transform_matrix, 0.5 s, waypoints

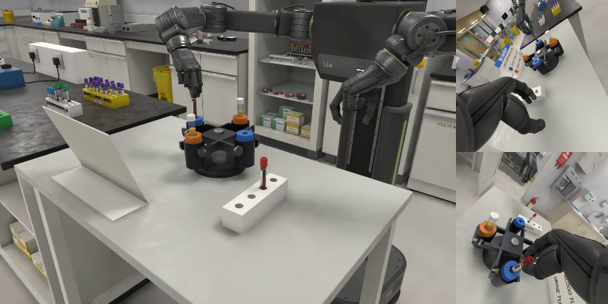R 554 -192 993, -1 3 -100, 25 97 3, 10, tips 13 27 104, 20 49 106, 5 50 105, -9 35 51, -18 34 47. L 434 217 993, 0 0 -100, -62 78 0, 39, tips 12 -13 104, 20 -65 105, 5 -65 105, -8 -33 56, -18 -33 50. Base. Camera 1102 586 1241, -59 -69 -41, -75 66 -1
right matrix: -0.967 0.253 -0.010 0.554 0.253 0.967 0.029 -0.192 0.017 0.026 -1.000 0.993; gripper: 0.010; thumb: 0.013 0.027 0.104; index: 0.020 0.049 0.106; middle: 0.005 0.050 0.105; ring: -0.009 0.035 0.051; little: -0.018 0.034 0.047
left matrix: -0.783 -0.622 -0.001 0.434 -0.622 0.783 0.001 0.217 0.000 0.001 -1.000 0.993; gripper: 0.039; thumb: 0.012 -0.013 0.104; index: 0.020 -0.065 0.105; middle: 0.005 -0.065 0.105; ring: -0.008 -0.033 0.056; little: -0.018 -0.033 0.050
base: 0.000 0.000 0.000

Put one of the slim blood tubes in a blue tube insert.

right matrix: -0.967 0.254 -0.010 0.553 0.253 0.967 0.029 -0.192 0.017 0.025 -1.000 0.969; gripper: 0.000; thumb: 0.013 0.032 0.103; index: 0.020 0.047 0.105; middle: 0.005 0.048 0.105; ring: -0.009 0.035 0.052
left matrix: -0.783 -0.621 0.001 0.434 -0.621 0.783 0.000 0.217 -0.001 -0.001 -1.000 0.993; thumb: 0.012 -0.014 0.104
